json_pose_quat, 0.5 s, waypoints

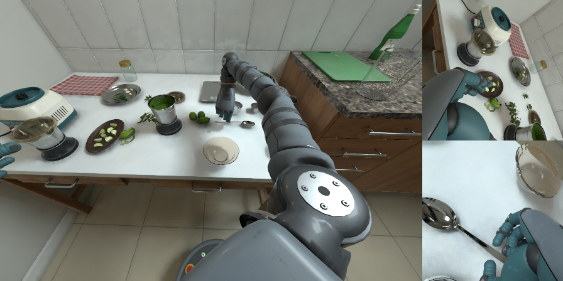R 431 -461 794, 17 -21 -96, -60 75 -27, 11, tips 17 28 107, 18 65 108, 6 44 75, -10 40 66, -21 39 60. L 441 99 1033, 40 -89 -23, -81 -46 36, 96, tips 15 12 123, 21 -106 124, 4 -106 125, -13 -107 122, -28 -104 102. Camera 111 -54 1212, 48 -45 -76, -68 -73 0
{"right": {"position": [0.431, -0.461, 0.794], "rotation": [0.045, -0.329, 0.934, -0.130], "gripper": 0.011, "thumb": [0.017, 0.028, 0.107], "index": [0.018, 0.065, 0.108], "middle": [0.006, 0.044, 0.075], "ring": [-0.010, 0.040, 0.066], "little": [-0.021, 0.039, 0.060]}, "left": {"position": [0.441, 0.099, 1.033], "rotation": [0.430, 0.727, -0.294, 0.448], "gripper": 0.096, "thumb": [0.015, 0.012, 0.123], "index": [0.021, -0.106, 0.124], "middle": [0.004, -0.106, 0.125], "ring": [-0.013, -0.107, 0.122], "little": [-0.028, -0.104, 0.102]}}

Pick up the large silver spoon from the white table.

{"right": {"position": [0.423, -0.459, 0.761], "rotation": [0.042, -0.323, 0.938, -0.122], "thumb": [0.017, 0.029, 0.106], "index": [0.017, 0.066, 0.108], "ring": [-0.010, 0.040, 0.067]}}
